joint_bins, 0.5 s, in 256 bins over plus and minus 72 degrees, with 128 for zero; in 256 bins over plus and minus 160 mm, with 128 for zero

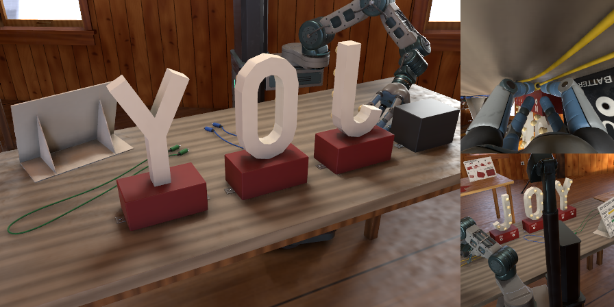R joints 81 -33 51 93 61 23 19, 132 -636 27, -64 -49 -59, 7 -80 59, 22, tips 0 -20 158, 22 0 158, 0 21 158, -20 0 158. Torso joints 535. Base. Camera -520 -1785 599, 13 87 -47, 99 -16 -3

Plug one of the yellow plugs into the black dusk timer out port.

128 128 128 128 128 128 128 0 128 134 125 121 128 124 128 120 124 136 128 124 128 128 128 128
